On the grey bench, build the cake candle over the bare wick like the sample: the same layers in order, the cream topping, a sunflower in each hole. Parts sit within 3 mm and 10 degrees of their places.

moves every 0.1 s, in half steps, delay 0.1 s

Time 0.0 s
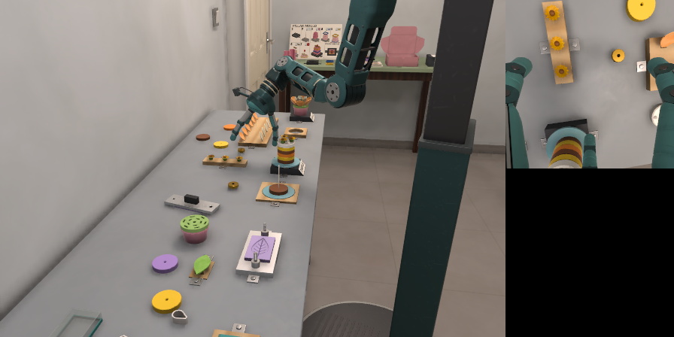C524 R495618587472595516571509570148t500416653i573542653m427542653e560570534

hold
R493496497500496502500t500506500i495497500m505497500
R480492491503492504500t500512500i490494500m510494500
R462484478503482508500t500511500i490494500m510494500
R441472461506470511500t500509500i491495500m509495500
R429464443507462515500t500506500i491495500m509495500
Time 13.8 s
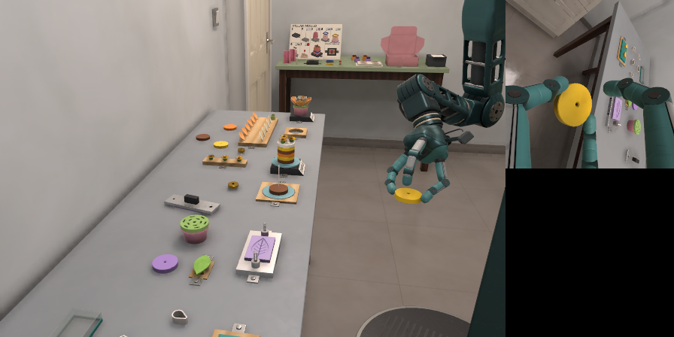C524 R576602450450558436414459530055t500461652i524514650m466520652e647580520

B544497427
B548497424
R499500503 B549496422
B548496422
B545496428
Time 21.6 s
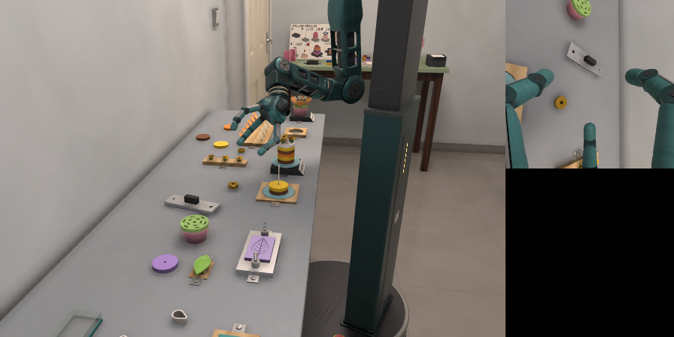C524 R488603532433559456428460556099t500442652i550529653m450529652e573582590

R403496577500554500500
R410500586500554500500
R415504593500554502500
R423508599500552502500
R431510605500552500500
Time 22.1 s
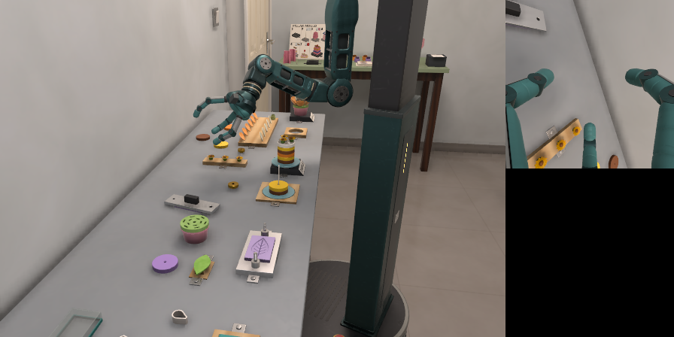C524 R462602555420559493464460584099t500442652i550529653m450529652e563583585

R441512611502554500500
R449514613502554500500
R458516617502554500500
R467516619500554502500
R476518621500554502500
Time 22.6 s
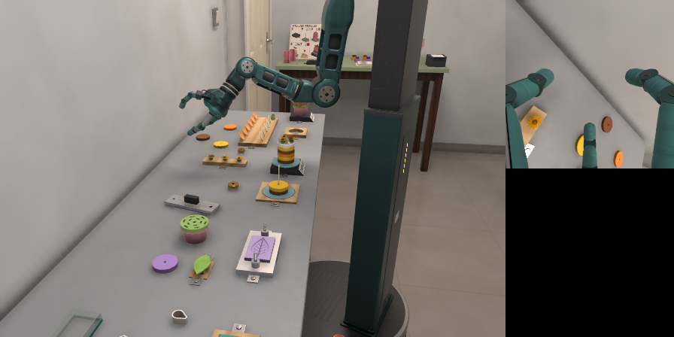C524 R446605586427560533508460591099t500442652i550529653m450529652e553582585

R485520623502552500500
R495520625502552500500
R503522625500554500500
R513524622500554500500
R521524620502554500500
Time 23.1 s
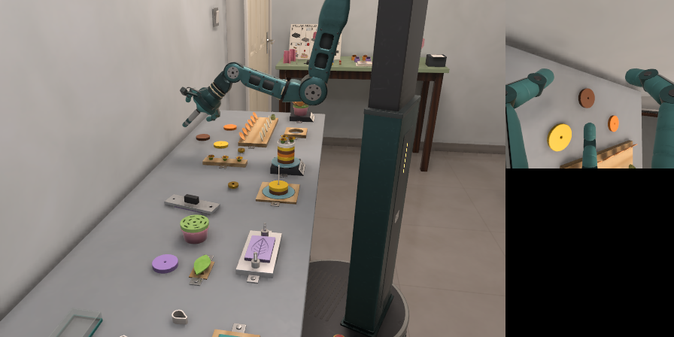C524 R443610621451559564552460576099t500442652i550529653m450529652e545581587

R533526620502556500500
R541528618502556500500
R548530612500556498500
R553530607500556498500
R559532599502554500500
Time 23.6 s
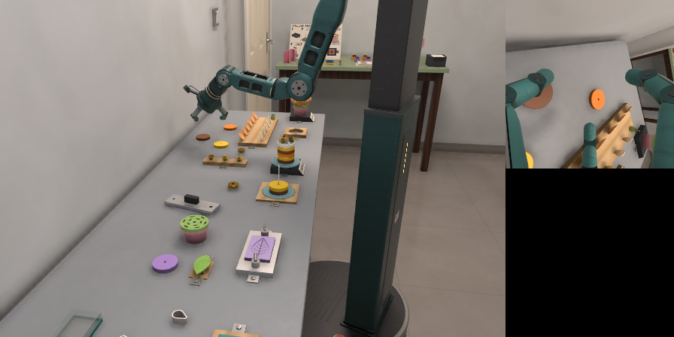C524 R453617654490560580583460540099t500442652i550529653m450529652e536579593

R563534590502552500500
R559532574500544500500
R549526556500536500500
R533520535500524500500
R521516518500514498500
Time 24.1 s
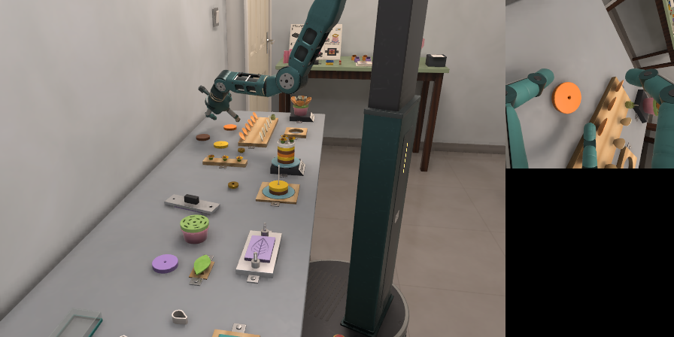C524 R470625676526559576592460500099t500442652i550529653m450529652e529575602

R510508506
hold
hold
R498524499500504500500t500503500i498499500m502499500
R496546499500506502500t500509500i493496500m507496500
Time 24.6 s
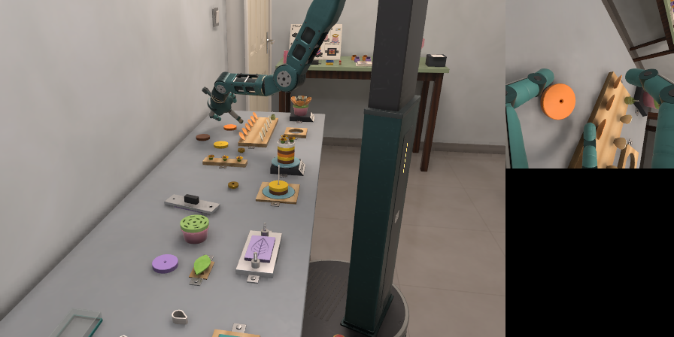C524 R473627679531559574591460494099t500442652i550529653m450529652e528574603

R494542499500504502500t500512500i490494500m510494500
R496530499500502500500t500511500i490494500m510494500
R498516500t500511500i490494500m510494500
R502510500t500512500i490494500m510494500
R502506500t500512500i489494500m510494500
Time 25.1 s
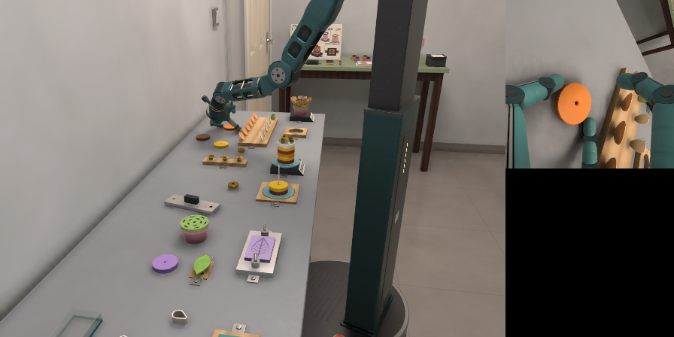C524 R472636679533559573591460491072t500457652i539522653m461522652e523571605

R500504500t500501500i499499500m501499500
R500506502t500503498i498499498m505497498
R500506502t500506497i495497497m510494497
Rt500508498i492495497m512493497
Rt500510498i492496498m513493497
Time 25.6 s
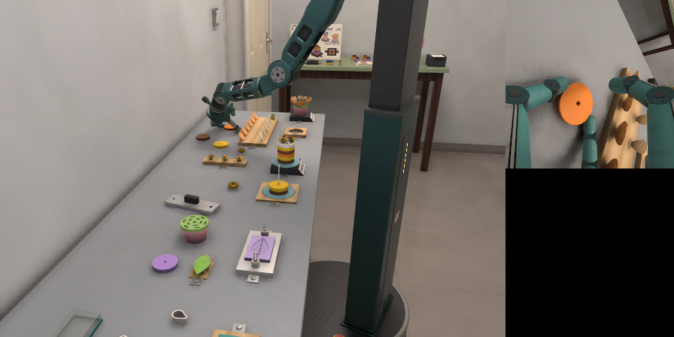C524 R472637679533559573591460491059t500461652i530517651m465520652e522571606

R502498500
R502490500t500509498i498499500
R500478500
R500470500
R500460500
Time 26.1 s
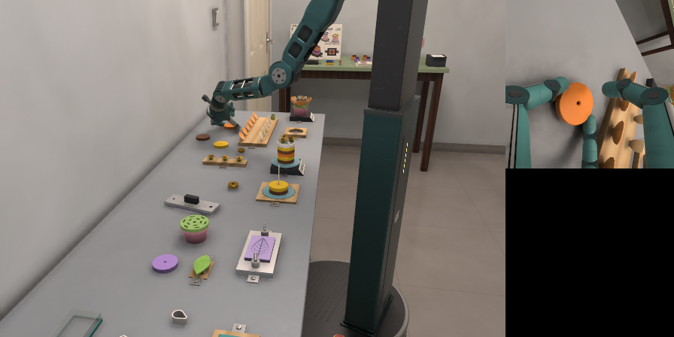C524 R472634679533559573591460491053t500462652i523513649m465520652e524572605

R500454500
R500462500
R500478500
R500490500
hold
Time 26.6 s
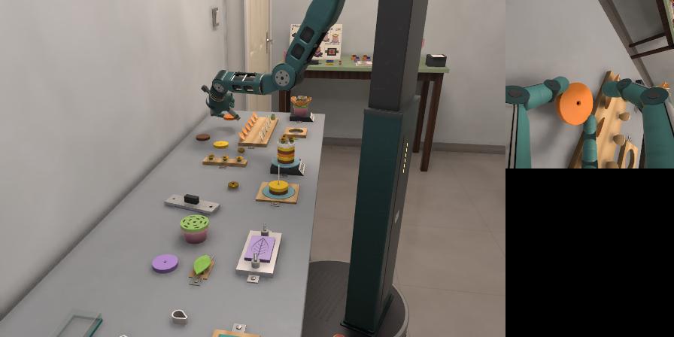C524 R472625679533559573591460491053t500462652i523513650m465520652e526573604

hold
R491494490500494500500
R478488477500484500500
R461484456500470500500
R447480435500458500500
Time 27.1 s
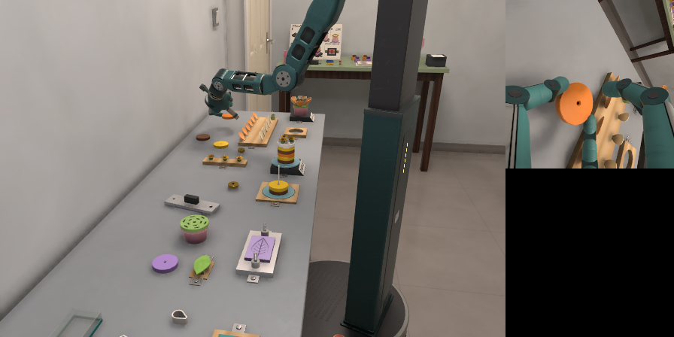C524 R469623676529559575592460496053t500462652i523513650m465520652e527574602

R440480416502448500500
R438482406500444500500
R444484398500442500500
R451484392500442500500
R458486387500444500500
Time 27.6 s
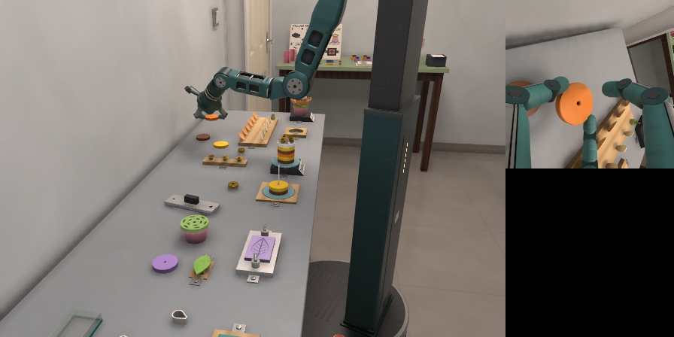C524 R453618654491559580583460539053t500462652i523513650m466520652e535579593

R465486381500444500500
R476488376500442500500
R484488374500442500500
R494488374498442499500
R504490371498442499500
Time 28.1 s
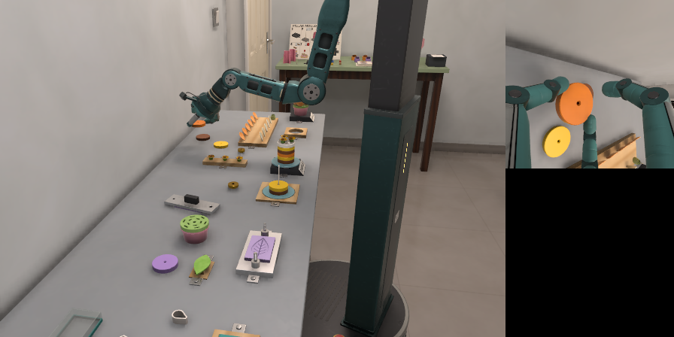C524 R443614620451559565551459576053t500462652i523513650m466520652e546581587

R516490371500444500500
R525490373500444500500
R536492376500444498500
R545492380500444498500
R554492384498444499500
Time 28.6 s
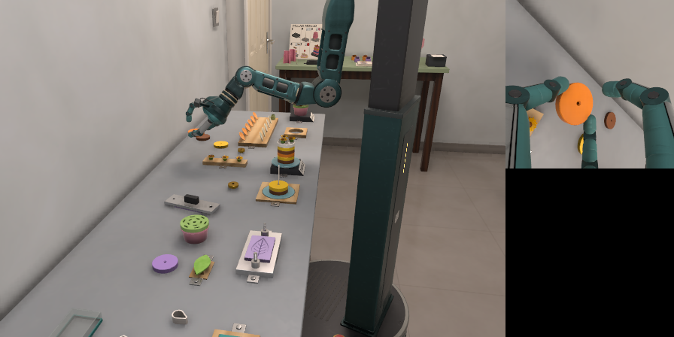C524 R448611584425559531505459591053t500462652i523513650m466520652e556583585

R561494388498444499500
R571494394500444500500
R580494398500446500500
R588496405500446498500
R594496413500444498500
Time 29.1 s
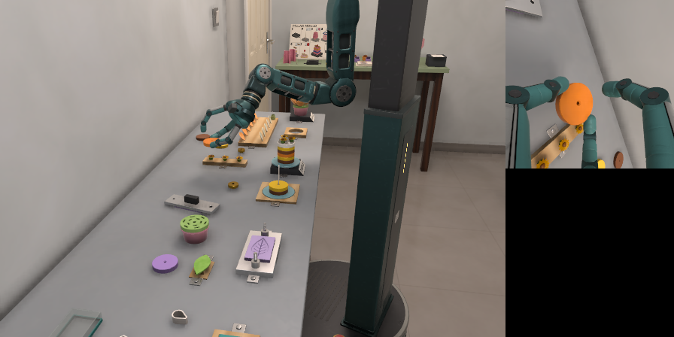C524 R465609553420559490459459582053t500462652i523513650m466520652e568582586

R600498422500444498500
R606500429500444498500
R610502436500444498500
R609504447500448498500
R597508460500454498500
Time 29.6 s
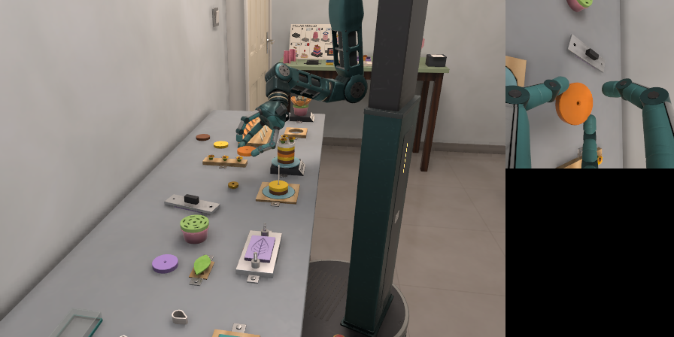C524 R494608530436559451424459550053t500462652i523513650m466520652e577581592

R579510470500462498500
R551514480501474498500
R525514486502486500500
R509510494500494500500
hold
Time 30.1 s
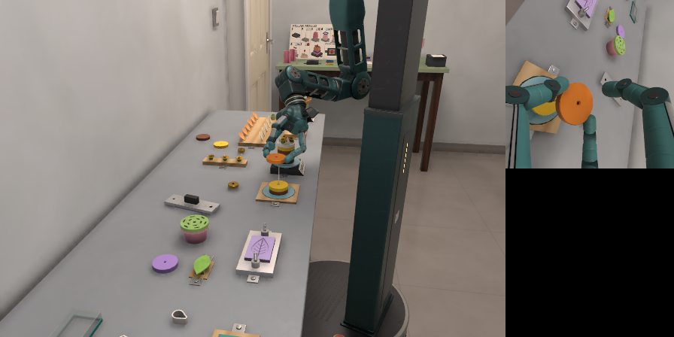C524 R512611522454560435412459525053t500462652i523513650m466520652e580579596

R500500500
hold
R500500500
R504504501
R507508502500498498500
R507512502
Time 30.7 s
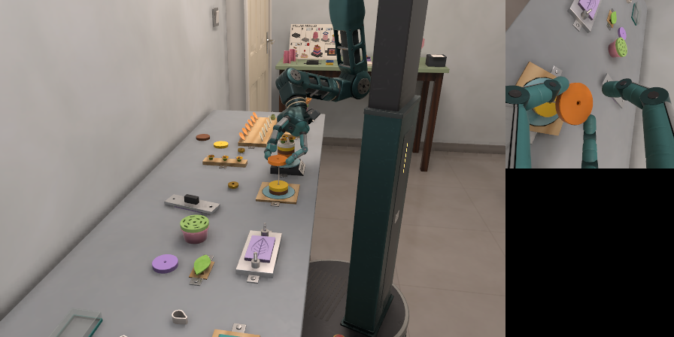C524 R513612522454560434412460525053t500462652i523513650m466520652e581579596

R502516501
R500520500
R500524500
R500540500
R500552500
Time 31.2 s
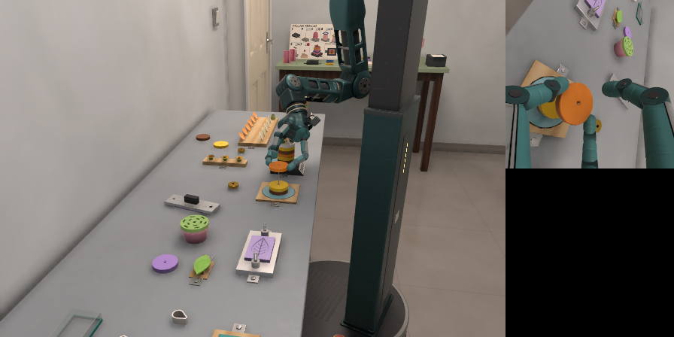C524 R514617522455560434411461524053t500462652i523513650m466520652e582579597

R500550500
R500542500
R500530500
R500518500
hold
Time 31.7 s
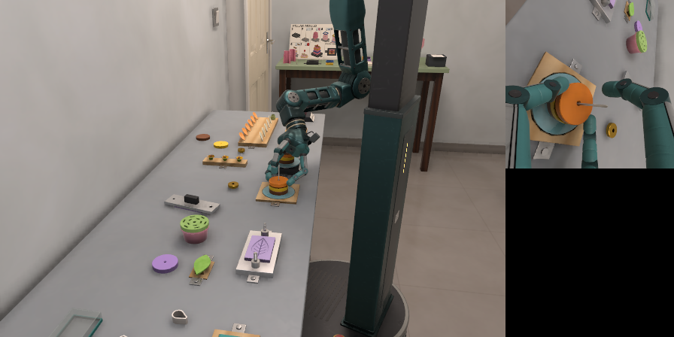C524 R514629522455560433411461524053t500462652i523513650m466520652e582579597

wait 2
Rt500505499m506497499
R500498500t500501500m501500500
Rt500499500i501501500m499500500
R500498500t500498500i502501500m499501500
R500494500t500498500i503502500m499501500
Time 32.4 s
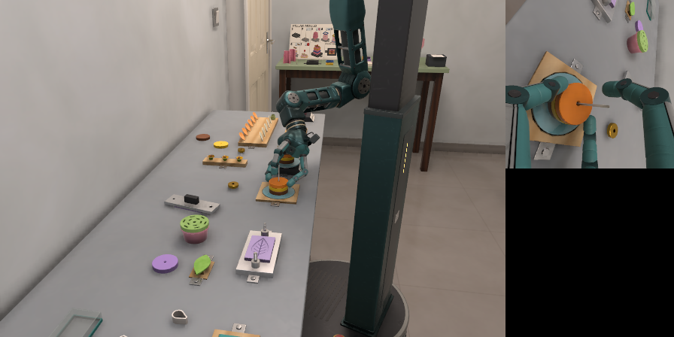C524 R514629522455560434411461524056t500460652i523513650m464521652e581579597

R500490500t500497500i503502500m498501500
R500482500t500492500i513507502m493504500
R500468500t500487500i519511502m489507500
R496444501500502500500t500484500i521512502m486508500
R488426503500504500500t500490500i515509501m491505500
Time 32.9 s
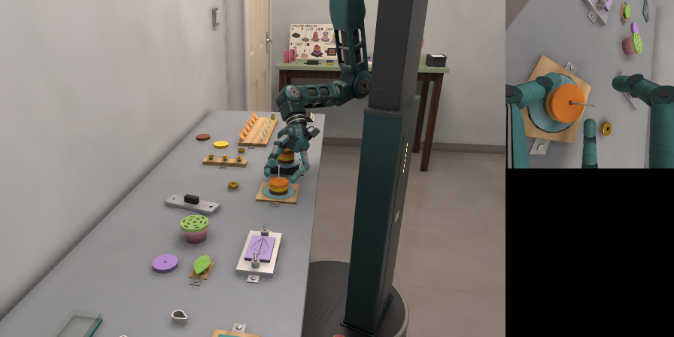C524 R514623522455560434411461524082t500449652i539522652m455526653e582579597

R460422512500516500500m496502500
R429430521500526500500
R408446535500534500500
R396462548500540502500
R396476562500542502500
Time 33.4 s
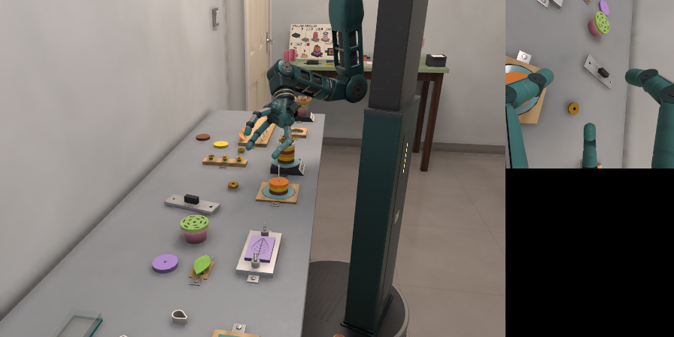C524 R497605529442560445419461543100t500442652i550529652m449529653e576581591

R401484574500542502500
R409492582500540500500
R414496589500540500500
R422500595500538502500
R427504600500538502500
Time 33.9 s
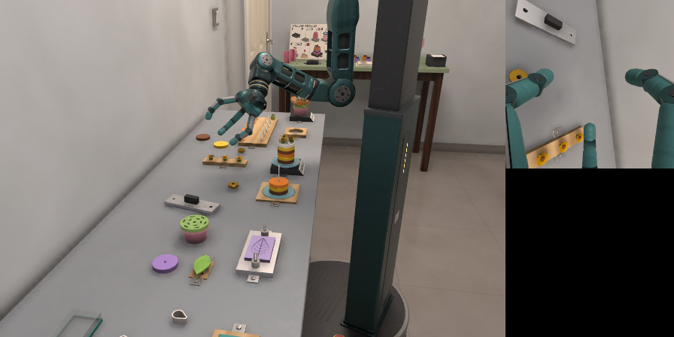C524 R471602551426560470440460570100t500442652i550529652m449529653e566582585

R437506606500538502500
R444508610502536501500
R451512613502536500500
R458514615500534500500
R465516618500534502500
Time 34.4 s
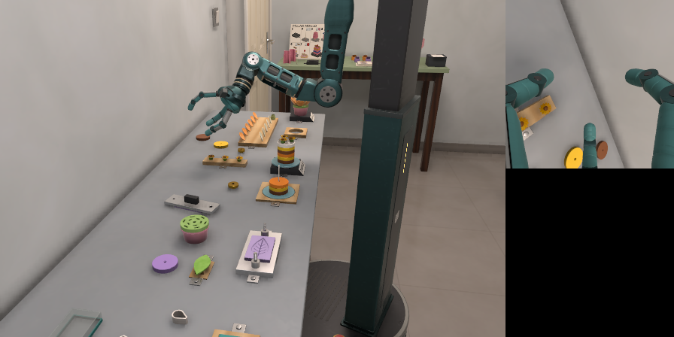C524 R455604582420560497467460586100t500442652i550529652m449529653e558583585

R473520618502534500500
R479522618502532500500
R484524619500530500500
R488530620500530500500
R489534618502530501500
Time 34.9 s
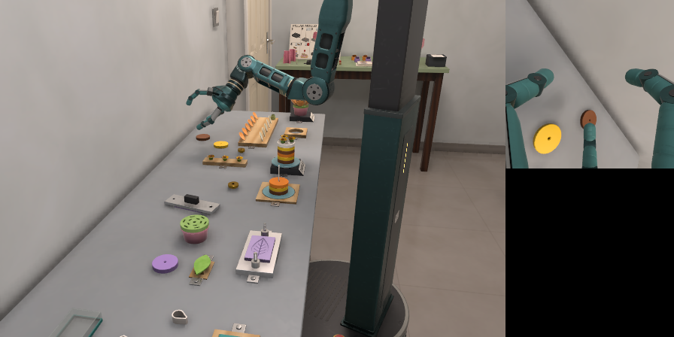C524 R448610615422559520493460591100t500442652i550529652m449529653e550582590

R492542613502528501500
R494548604500524500500
R491548582500518500500
R487546559502512500500
R488536534502508500500
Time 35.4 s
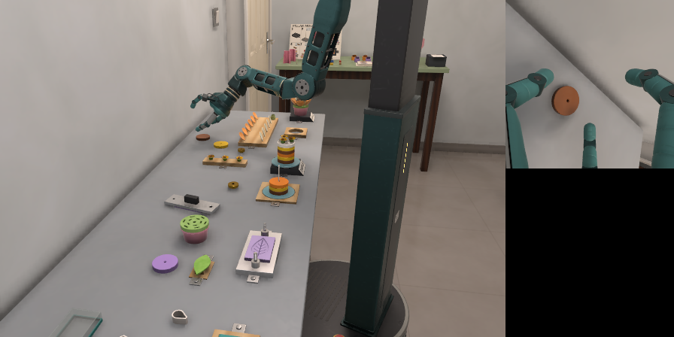C524 R446622643428559537513460591100t500442652i550529652m449529653e543580597

R489524515
R495512503
hold
hold
R499524502t500503500i497498500m502499500
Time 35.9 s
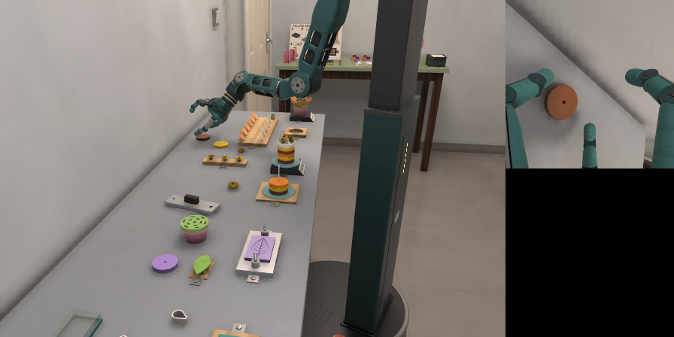C524 R444627647429559539515459590100t500442652i550529652m449529653e540579600

R497546503t500509500i493496500m507496500
R497544503t500512500i489494500m510494500
R500530502498500499500t500511500i489494500m510494500
R502516501t500511500i490494500m510494500
R500508500500500500500t500512500i490494500m510494500
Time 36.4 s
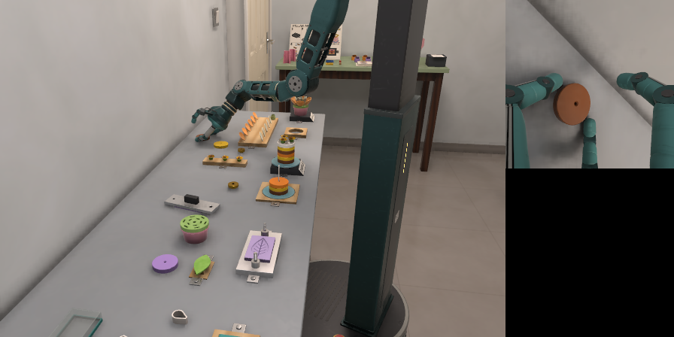C524 R444636647429559538515460590075t500455652i539522652m460523653e538578602

R500506500t500512500i490494500m510494500
R500506500t500501500i499500500m501499500
Rt500502499i498499499m505497499
Rt500506498i495497498m510494497
Rt500508498i492495497m512493497
Rt500508498
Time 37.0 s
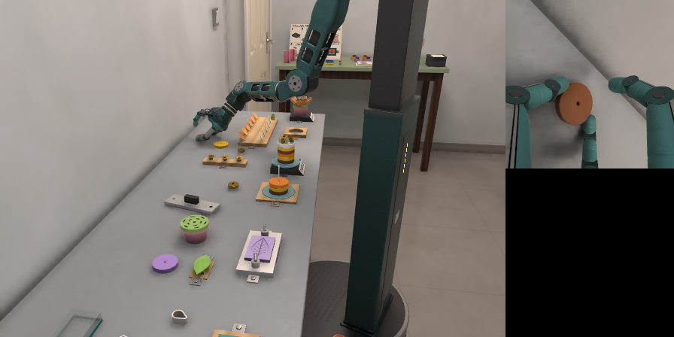C524 R444636647429559539515459590059t500462653i530517652m465520653e538578602

R500498500t500510498i494497499m513492497
R500490500
R498478500
R500470500
R502460500
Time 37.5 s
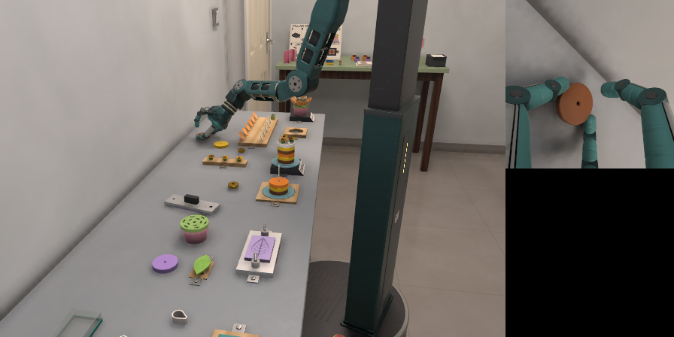C524 R444634647429559538515460590052t500462653i521512650m465520653e538578602

R502454500
R500464500
R498478500
R498490500
hold
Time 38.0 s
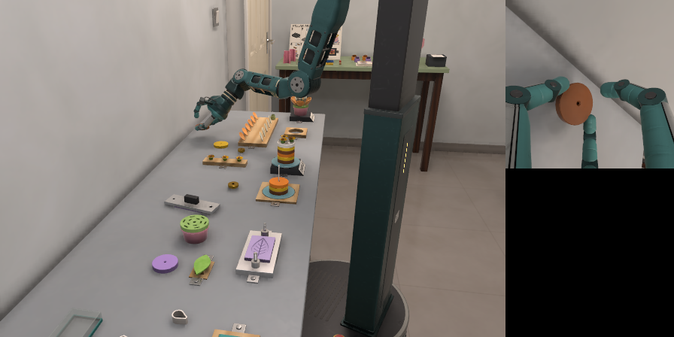C524 R444625647429559538515460590052t500462653i521512650m465520653e540579601

hold
R499494486500496500500
R496486466500492500500
R492482434500484500500
R491480405500476500500
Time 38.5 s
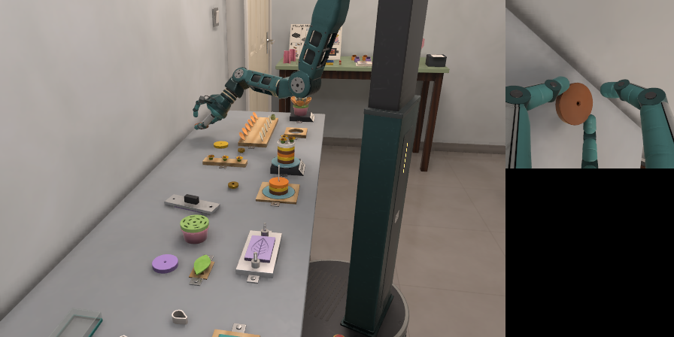C524 R443623644428559536512460591052t500462653i521512650m465520653e540579600

R497480385500472500500
R503480376500470502500
R510482372500468502500
R516482373498466500500
R524482377498466500500
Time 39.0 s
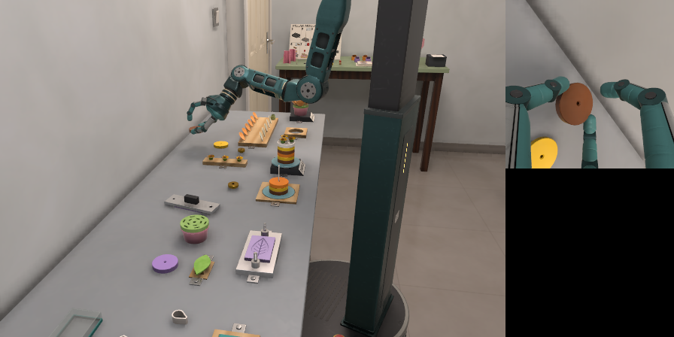C524 R443618612421559517489459591052t500462653i521512650m465520653e547581591

R532484379500466500500
R541486381500464500500
R549484381498464500500
R557484385498464500500
R564486390500464500500
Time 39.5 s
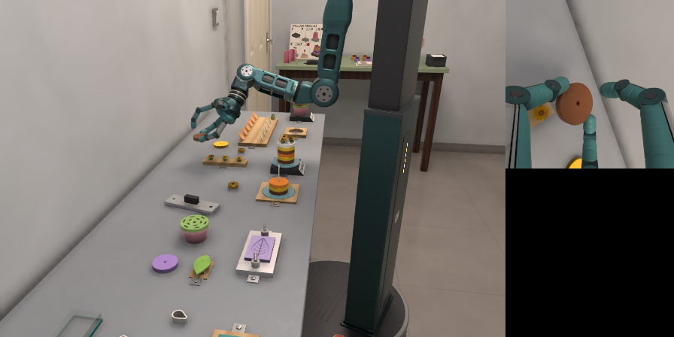C524 R453613578420559491461459583052t500462653i521512650m465520653e556583586

R572486396500464500500
R577488401498462500500
R584488406498462500500
R592490412500462500500
R598492419500462500500
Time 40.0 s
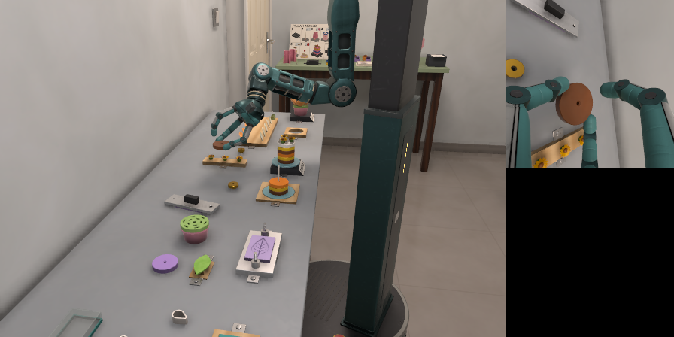C524 R473610549427559465436459565052t500462653i521512650m465520653e568582585

R601492426498460500500
R605494433498460500500
R603498442500462498500
R592502453500466498500
R574508464500472500500
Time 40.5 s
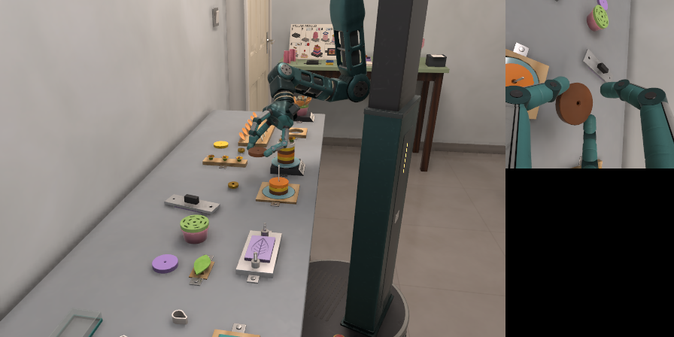C524 R502608529444559442417459538052t500462653i521512650m465520653e580580592

R545512475500482500500
R523514484500490500500
R506510492
R501504498498498499500
R500500500
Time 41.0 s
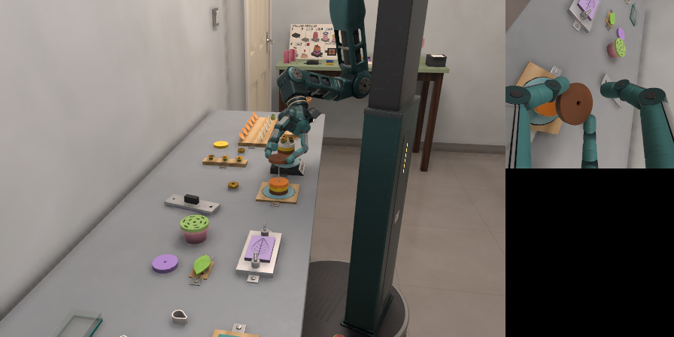C524 R514611522453559434412459525052t500462653i521512650m465520653e582579597

hold
hold
hold
R500506500502500500500
R500510500
R500514500
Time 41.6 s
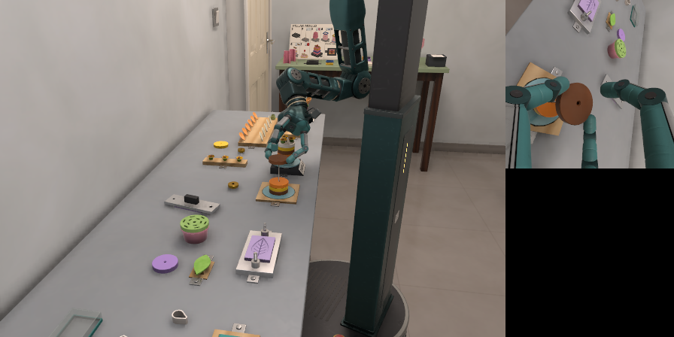C524 R514611522454559433412460525052t500462653i521512650m465520653e582579597

R500516500
R500518502
R500520502
R500532500
R500542500
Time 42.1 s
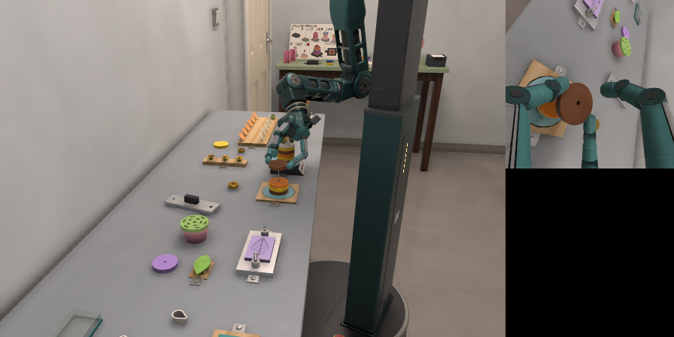C524 R514616523454559434412460525052t500462653i521512650m465520653e582579597

R500542500
R500536500
R500524500
R500514500
hold
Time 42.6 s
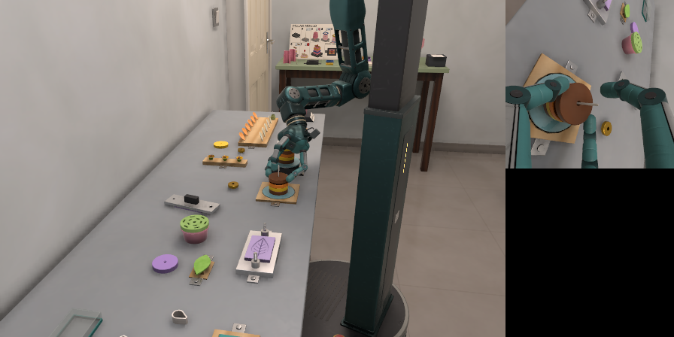C524 R514626522454559433412460524052t500462653i521512650m465520653e582579597

R500502500
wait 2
R500500500t500508498m510495498
R500498500t500503499m503498499
Rt500499500m499500500
R500498500t500499500i501501500
R500494500t500498500i502501500m499501500
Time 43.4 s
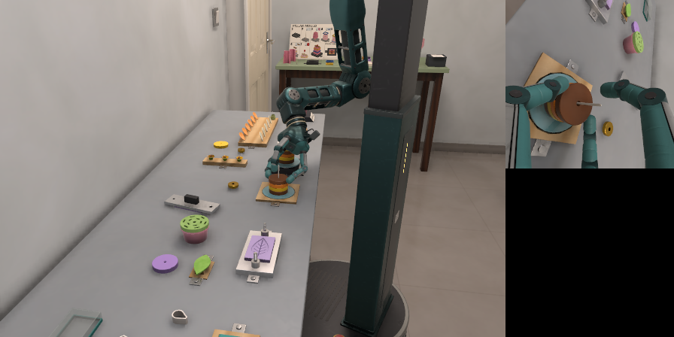C524 R514626522454559434412460524053t500461653i521512650m464521653e582579597

R500492500t500498500i503502500m498501500
R500480500t500495500i508504501m495503500
R498466500t500490500i517510502m491505500
R492444502500504500500t500486500i522512503m488507500
R480426503500510500500t500486500i521512502m488507500
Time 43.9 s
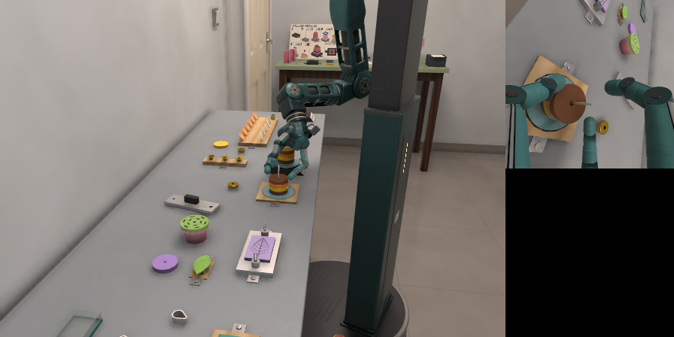C524 R514622523454559434412460524068t500455653i529517651m459524653e582579597

R451424510500524500500t500492500m493504500
R420434519500540500500m498501500
R404456529498550500500
R402474538498554499500
R405486548500554498500
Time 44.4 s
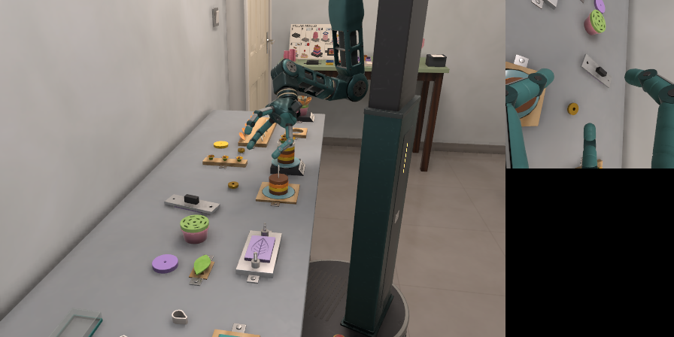C524 R498604527438559449422460548100t500442653i550529653m449529653e577581593

R408494555500554500500
R414502562500554500500
R420506569500554500500
R427508573500554500500
R434512578500554498500
